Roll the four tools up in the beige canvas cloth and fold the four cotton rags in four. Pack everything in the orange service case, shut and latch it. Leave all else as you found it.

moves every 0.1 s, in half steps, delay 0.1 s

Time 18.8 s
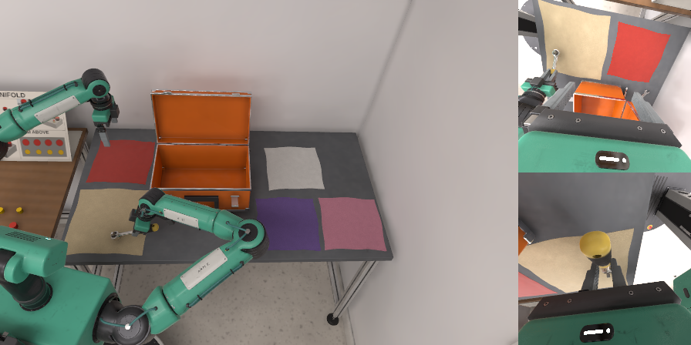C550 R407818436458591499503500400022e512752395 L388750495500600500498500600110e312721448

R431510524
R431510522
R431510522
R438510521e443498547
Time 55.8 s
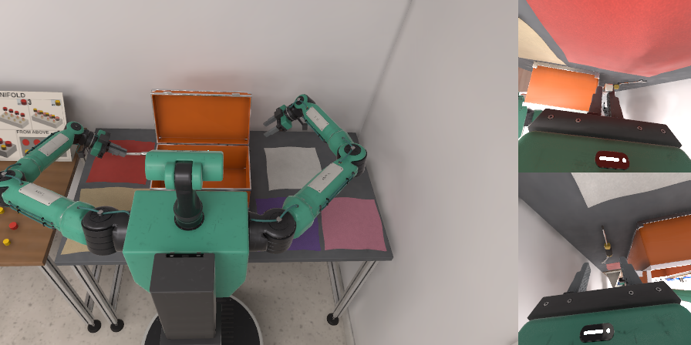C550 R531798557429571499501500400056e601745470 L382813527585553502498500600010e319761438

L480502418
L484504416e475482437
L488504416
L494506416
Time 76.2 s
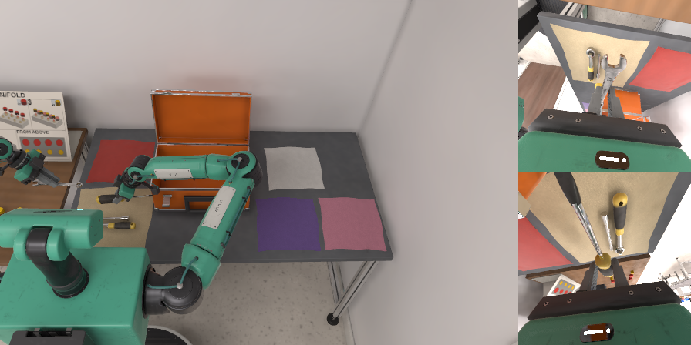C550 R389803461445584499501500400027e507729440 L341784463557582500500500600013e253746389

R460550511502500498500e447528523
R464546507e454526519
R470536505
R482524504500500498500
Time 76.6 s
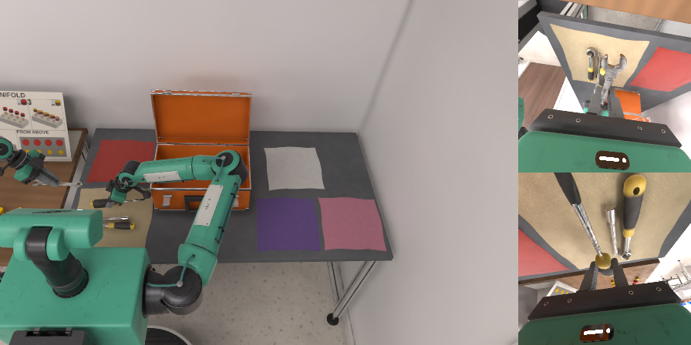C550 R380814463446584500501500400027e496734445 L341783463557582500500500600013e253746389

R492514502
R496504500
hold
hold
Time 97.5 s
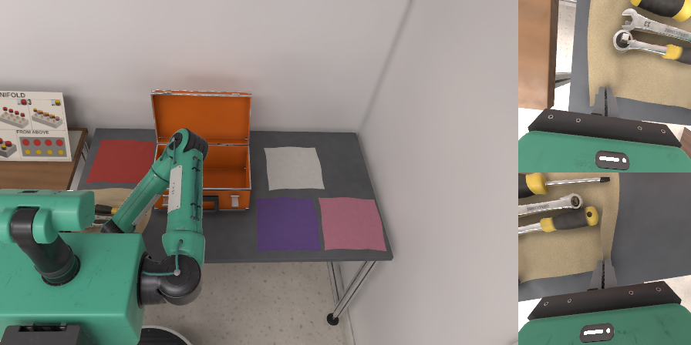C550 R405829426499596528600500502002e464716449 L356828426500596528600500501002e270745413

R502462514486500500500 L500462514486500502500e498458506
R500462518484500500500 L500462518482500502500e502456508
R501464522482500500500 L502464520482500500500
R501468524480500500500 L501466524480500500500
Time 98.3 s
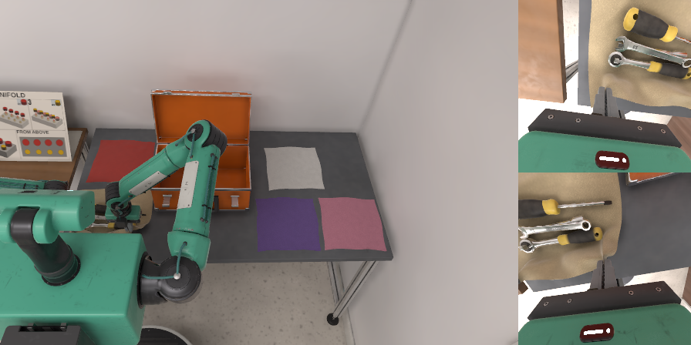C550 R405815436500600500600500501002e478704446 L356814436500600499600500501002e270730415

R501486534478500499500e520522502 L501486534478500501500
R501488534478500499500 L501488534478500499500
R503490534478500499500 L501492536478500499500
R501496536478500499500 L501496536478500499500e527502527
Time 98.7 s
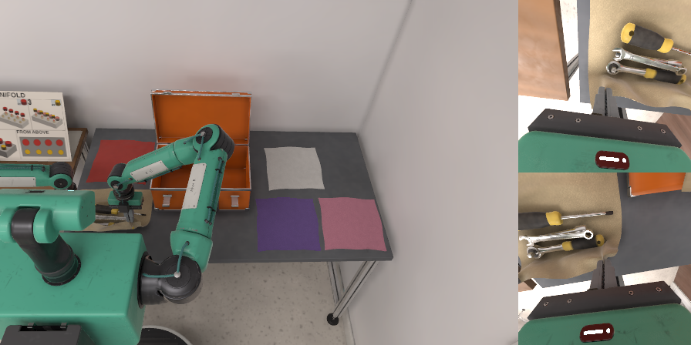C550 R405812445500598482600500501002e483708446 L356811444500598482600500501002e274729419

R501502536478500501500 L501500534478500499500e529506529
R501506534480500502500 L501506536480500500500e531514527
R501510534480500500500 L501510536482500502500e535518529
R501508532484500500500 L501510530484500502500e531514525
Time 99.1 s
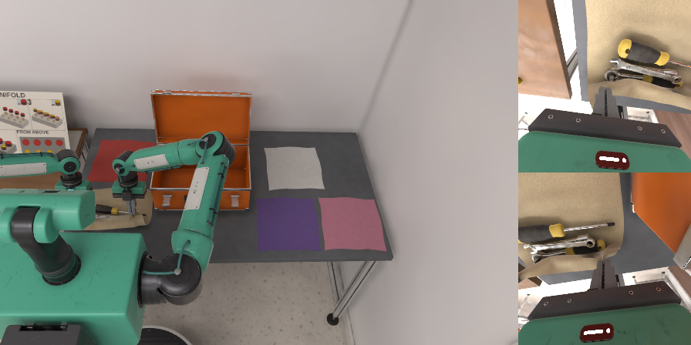C550 R405813453500594466600501501002e485717448 L356812453500594466600500501002e279730424

R501508524486500500500 L499510524486498500500e528512521
R502504516490500500500 L502504516490500500500e520508514
R502502508 L502500508
R502500502
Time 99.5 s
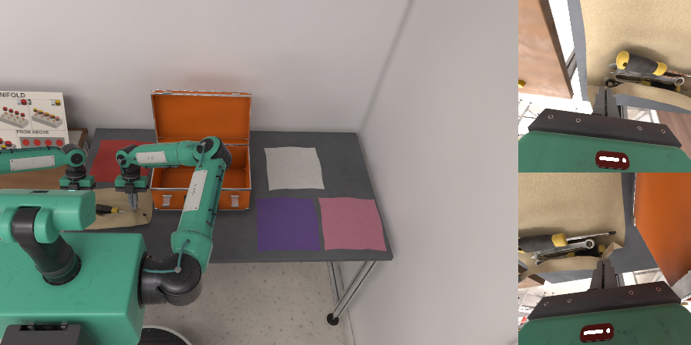C550 R405815458500590457600501501002e482723449 L356814458500590457600500501002e285733428

R502498500500500500500 L500498500500498500500
hold
hold
L502498498
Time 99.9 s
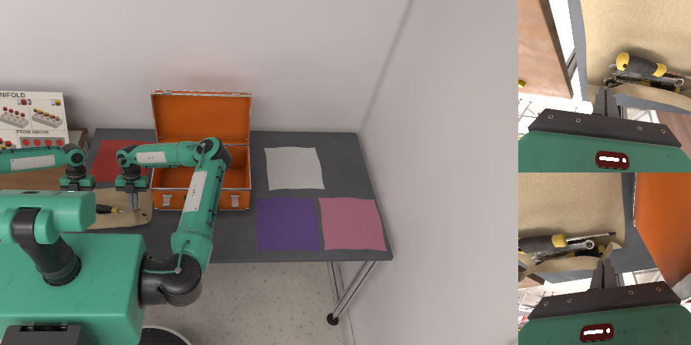C550 R405815458500590456600500501002e482724449 L356814458500590457600500501001e285733429

hold
R502500500 L502498500498500500500
R502500504498500500500 L500500504
R502502510496500500500 L500502510496500500500
R500504516494500500500 L500504516494500500500
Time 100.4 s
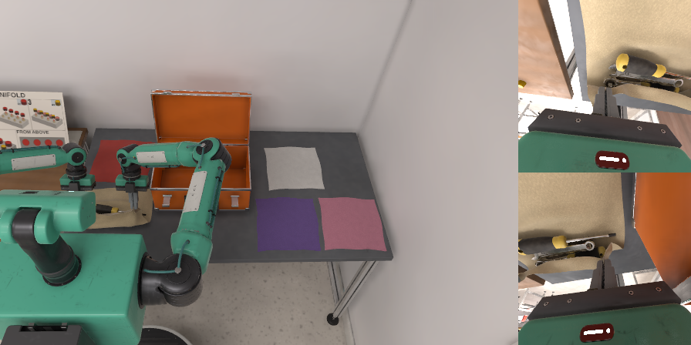C550 R405815459500590456600500501002e482725449 L356814459501589455600500501001e286733429

R502506520492500500500 L500506520492500502500
R501508524492500500500 L499508524492500502500
R501508526492500500500 L497508526492500500500
R501508524492500500500e470524503 L497508524492502500500
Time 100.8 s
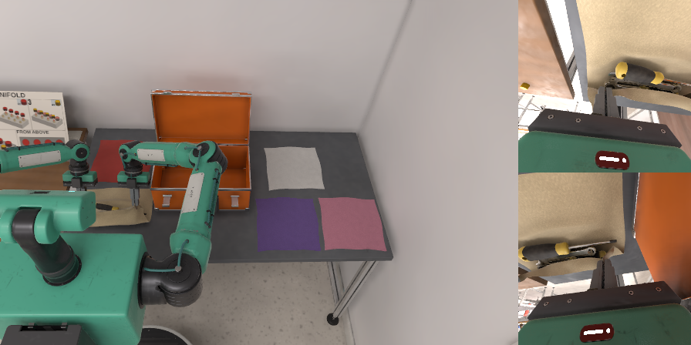C550 R405817465500587450600500501002e479729449 L355816464500586450600500501001e290736432

R501510522492500500500e470522501 L497510524492500500500
R501510524492500500500 L499512524492500500500
R501514522492500500500 L499512524492500500500
R501514524492500500500 L499512522492500502500
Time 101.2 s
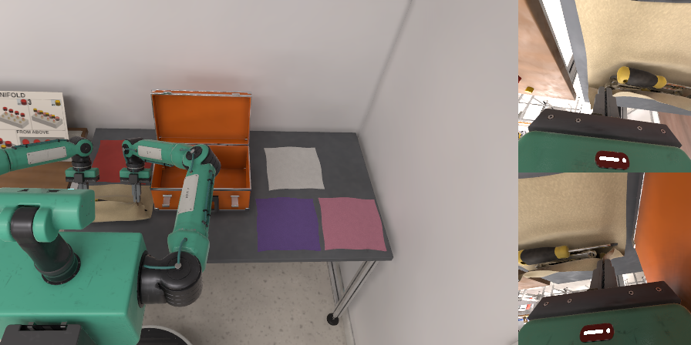C550 R404819470501583444600500501002e473734450 L354819470501583444600500501001e296739435

R501512522492500500500 L497510522494500502500
R502508518494500500500 L500510518494500500500
R502506512496500500500 L500508512496500500500
R502502506 L500502506
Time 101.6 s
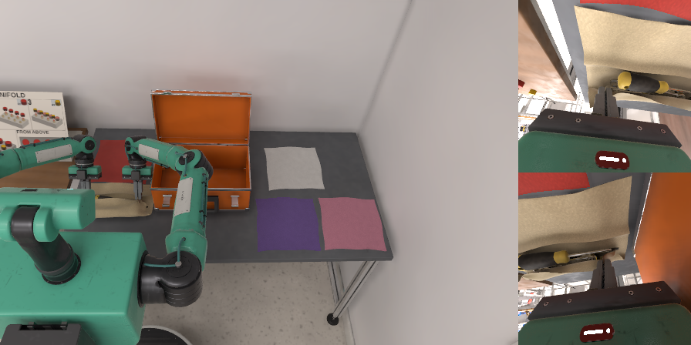C550 R404822475501580440600500501002e467740449 L354822475501579439600500501001e302742437

R502500500
L502498500
R500500498500500500500 L502498498500500500500
hold
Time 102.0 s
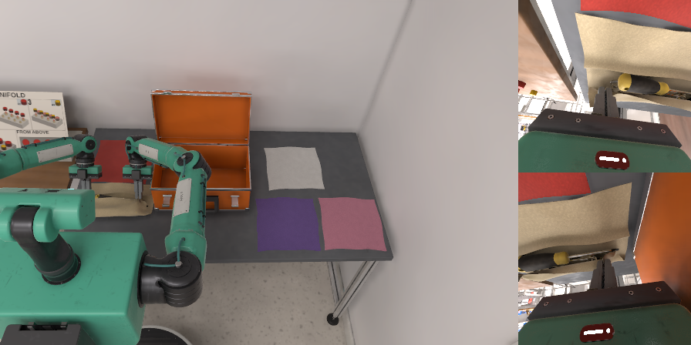C550 R404823476501579439600500501002e465741449 L354822476500579439600500501001e303743438

R502498498
L500498498
hold
hold
L500498498
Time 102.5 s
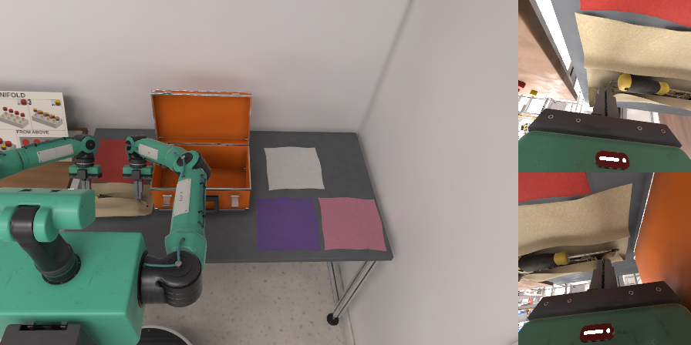C550 R404823476501579439600500501002e465741449 L354822475500579439600500501001e303743438

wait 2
R502496496 L500496496
R502494494 L500492494
R502488492 L502488492
R502484488502500500500 L502486490502500500500
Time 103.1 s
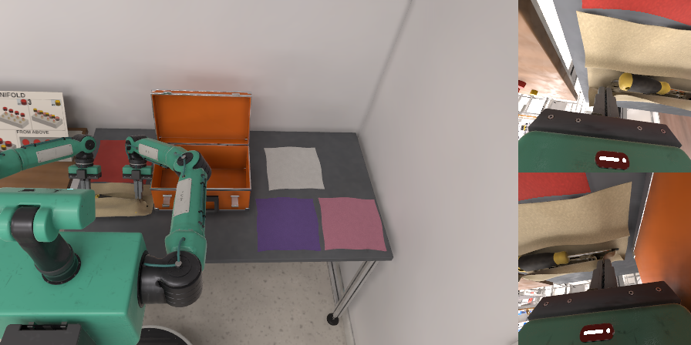C550 R404822476501579439600500501002e466741449 L353822475500579439600500501001e303743438

R502482486 L502482486
R502480484502500500500 L500478484502500500500
R500478484 L500478484502500500500
R502478484502500500500 L502478484502500500500
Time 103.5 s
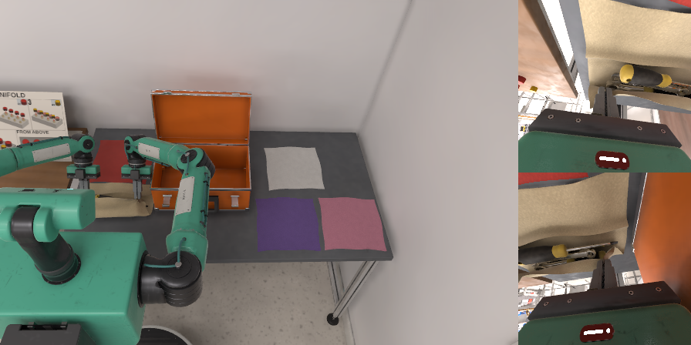C550 R404819473501580440600500501002e469738449 L354818473500580440600500501001e299741436

R502478484502500500500 L502476484502500500500
R502476484502500500500 L502476486
R502476484 L502476486
R502478484 L500476484
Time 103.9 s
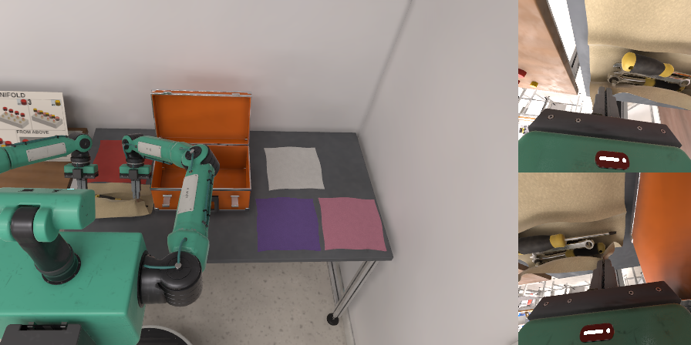C550 R404814470501581441600500501002e473733450 L354814470500581441600500501001e296738435

R500476486e504482500 L500476484e494484498
R500476486 L502476486
R502476488 L502476488
R502476490 L500476490
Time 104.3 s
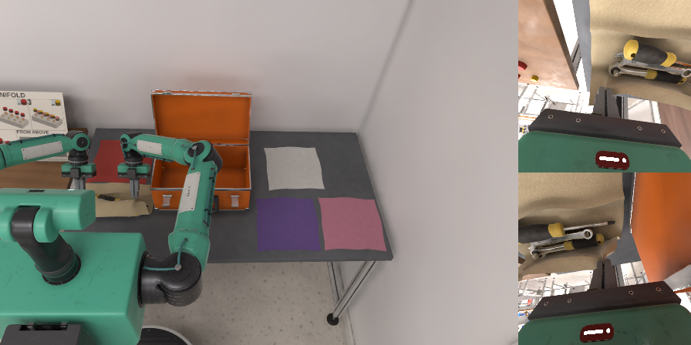C550 R404810468501581441600500501002e475729450 L354809467501581441600500501001e293735434

R502476492 L502474494
R502476494 L502474498
R502476498 L502476498
R502480500 L502480498
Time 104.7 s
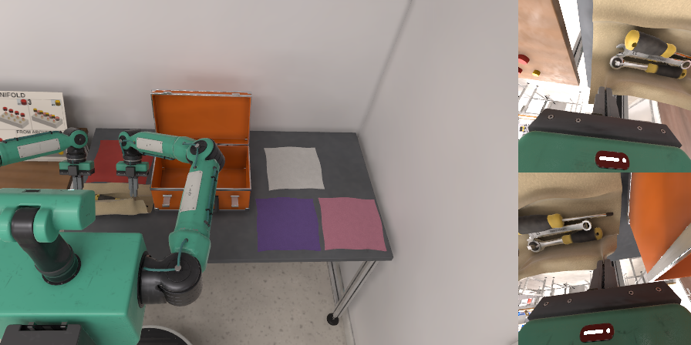C550 R404805466501581441600500501002e477726449 L354804466501581441600500501001e292732433

R502486500 L502486498
R502490498 L502490498
hold
hold
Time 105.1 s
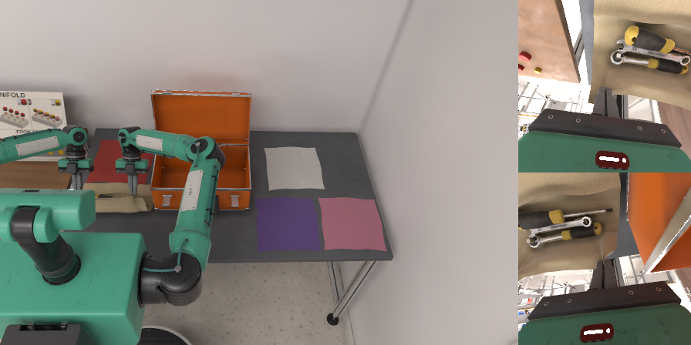C550 R404802467501581441600500501002e477725449 L354801466500581441600500501001e291731433

hold
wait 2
R502496500 L502496500
R502494502 L502494502
R502490504 L502490504
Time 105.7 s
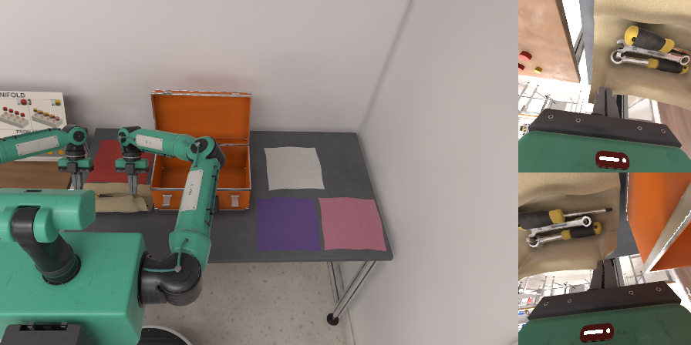C550 R404801467501581441600500501002e477725449 L354801466501581441600500501001e292731433

R502486506 L502486506
R502484506 L502484506
R502484508 L502484508
R502484508 L500484510
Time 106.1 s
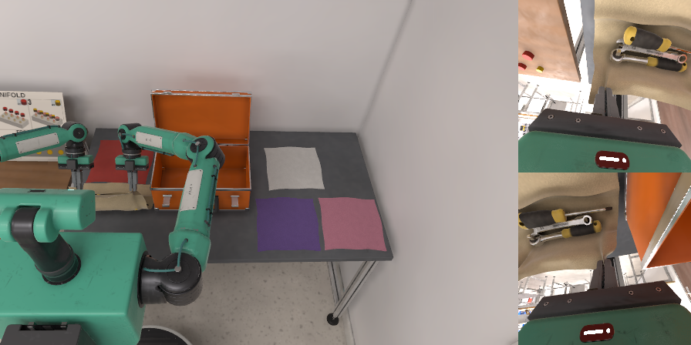C550 R404799469501581441600500501002e476724449 L354798468501581441600500501001e292730433

R502484510 L502484510
R502486512 L502486510
R502486512 L502486512
R502488510 L500488512
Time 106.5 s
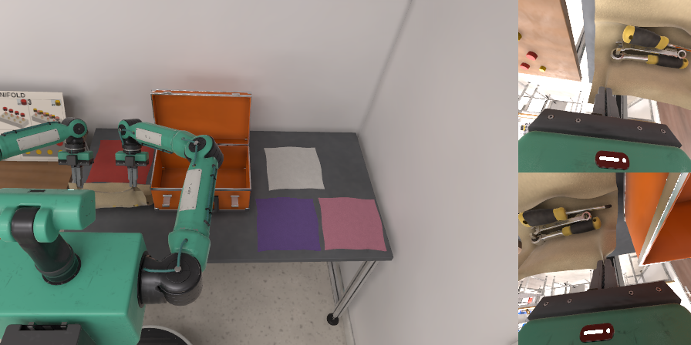C550 R404796471501581441600500501002e475723449 L354796471501581441600500501001e294729434

R502490510 L502488512
R502492506 L502492508e514494506
R502494504 L502494502
hold
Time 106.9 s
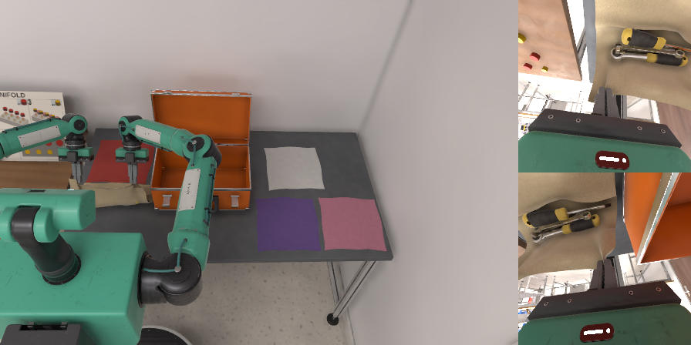C550 R404795474501581441600500501002e474723449 L354794473501581441600500501001e295728435

hold
L502498498502500500500
hold
hold
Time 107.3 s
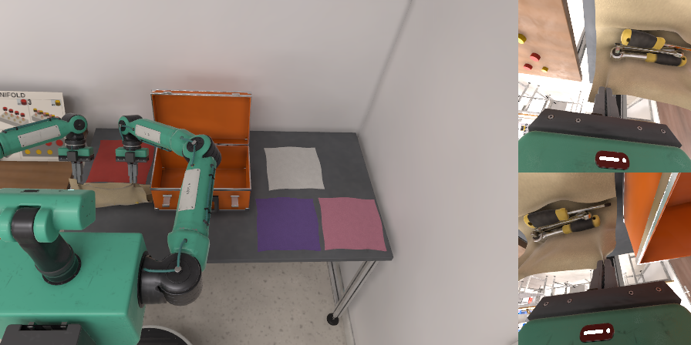C550 R404794474501581441600500501002e474723449 L354794474501581441600500501001e295728435

hold
hold
R502496496
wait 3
R504500502502500500500 L500500502
R504502506e486502502 L500502506
R502506514 L502506512
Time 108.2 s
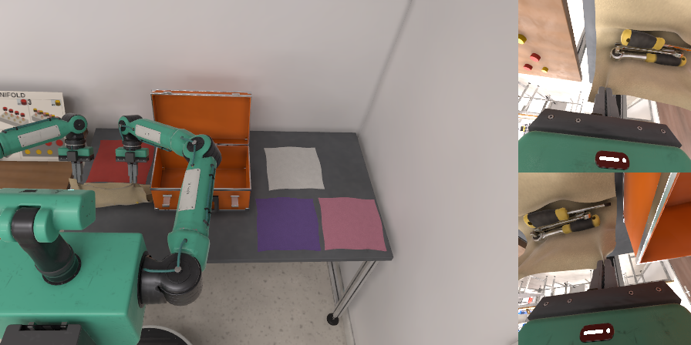C550 R405794474501581442600500501002e474723449 L354794474501581441600500501001e296728435

R500508520 L502508520
R501510522502500500500 L501510524502500502500
R501512524 L501512524
R503512524502500500500 L501512522504500500500
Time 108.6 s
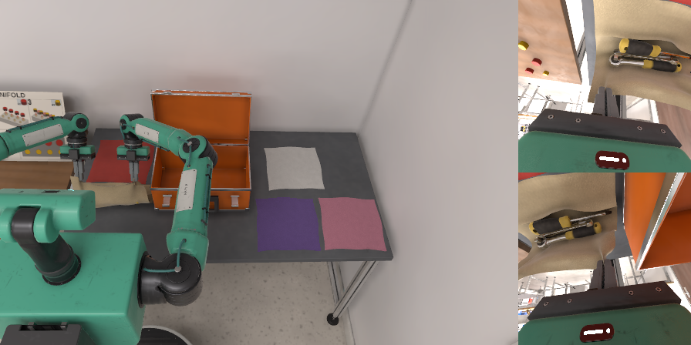C550 R404797479501581442600500501002e470724450 L354796478500581442600500501001e299729437

R503514522504500500500 L501514522
R502516520506500500500 L501516522504500500500
R502520520506500500500 L502520520506500500500
R502522520506500500500 L502520518506500500500
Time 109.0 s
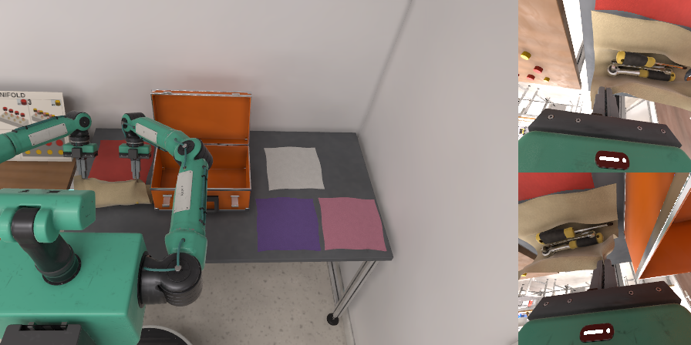C550 R404800484501583444600500501002e466728450 L354800484500582443600500501001e303732439

R502522518506500500500 L502522518506500500500e526506511
R502522516506500500500 L500522518506500500500e526506511
R502522516506500500500 L500522516506500500500e522514509
R502524514506500500500 L502526512506500500500e518522506
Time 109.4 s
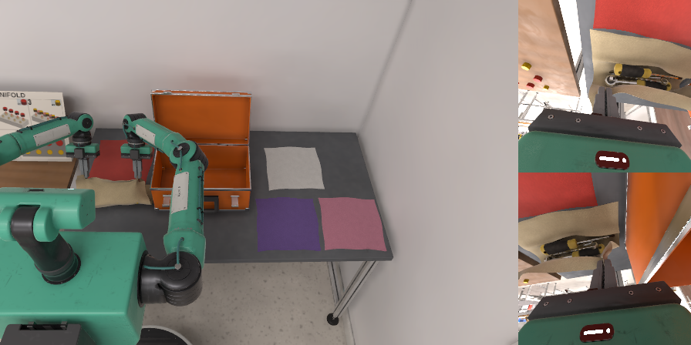C550 R404805489500585447600500501002e463731450 L353805489501585447600500501001e306733440

R502524512506500500500 L502524510508500502500
R502526508508500500500 L502524510508500500500
R502526506508500500500 L502526506506500500500
R504526506506500500500 L500526506506500500500
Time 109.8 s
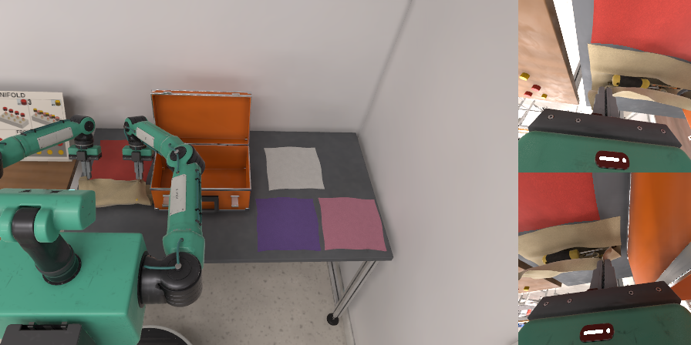C550 R404812492500587451600500501002e461735449 L354811492500587451600500501001e308736441

R502524506506500500500 L500524506506500500500
R502518504 L502516504
R502510500 L502510500504500500500
R502502498502500500500
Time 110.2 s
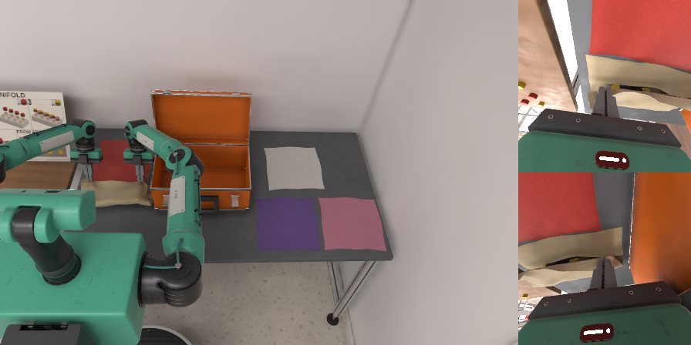C550 R404817494500589454600500501002e459738449 L353816493500589454600500501001e309739441

hold
hold
hold
R502502496 L502502498
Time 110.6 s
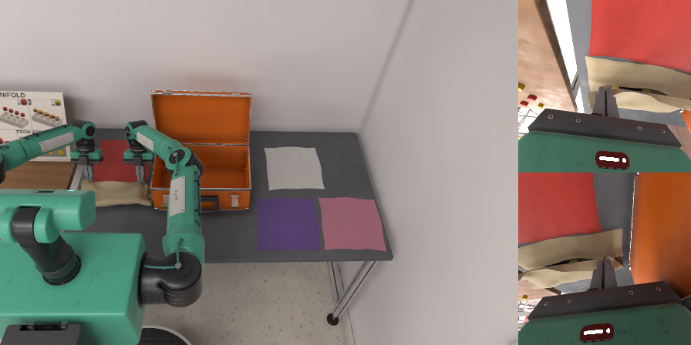C550 R404818494500589455600500501002e459738449 L353817493500589455600500501001e308739441

R502506496 L502506498
R502510496502500500500 L502512496
R502516494 L502516496502500500500
R502518492502500500500 L500520494
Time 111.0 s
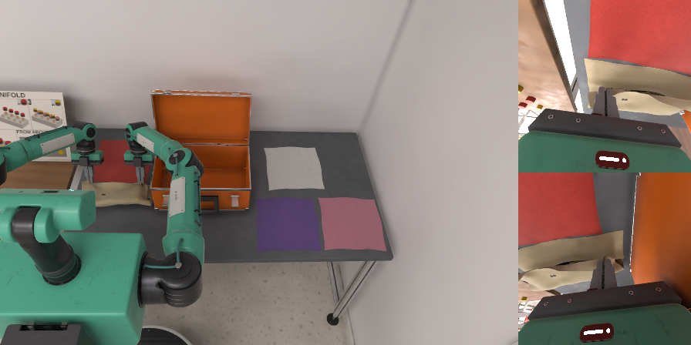C550 R404820494500590456600500501002e459739449 L354820493501589455600500501001e309740441

R502520492504500500500 L500522492504500500500
R502516490e494506500 L500520490
R502514488502500500500 L502516488
R502510490 L502512488502500502500
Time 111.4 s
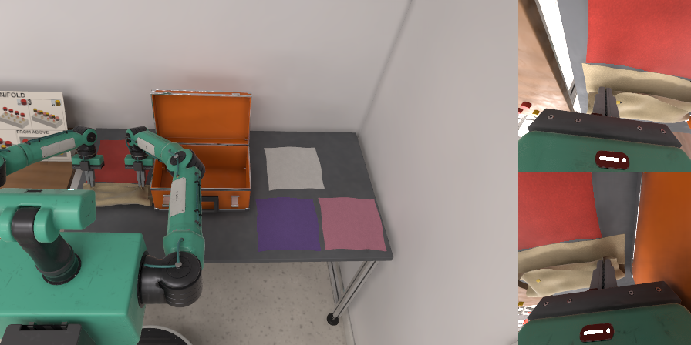C550 R404824492501590457600500501002e460740449 L353824492501590457600500501001e308743440

R502506494502500500500 L500506492
R502500496 L500500496502500500500
hold
L502498498
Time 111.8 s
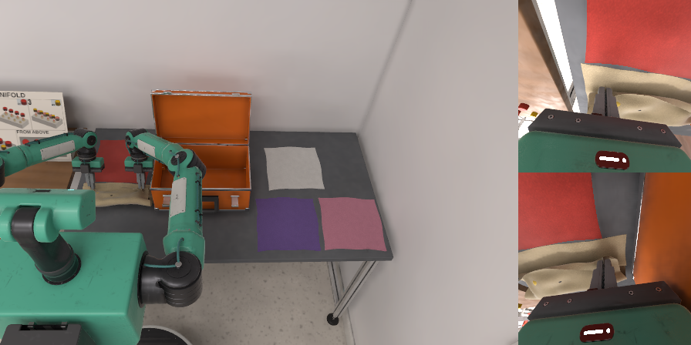C550 R404826492501591458600500501002e461740449 L353826491500591458600500501001e307743439

hold
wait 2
R502498498500500500520 L502498498500500500521
hold
hold
